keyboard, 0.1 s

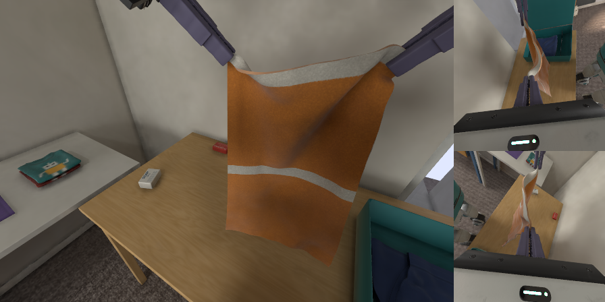R 234 47 273, -51 79 35, 24 -26 93, 3. L -4 45 334, 70 71 4, -21 26 -94, 4. Base. Head 14 36. Camera 1353, 0 58 81, 100 0 0

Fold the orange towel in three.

-
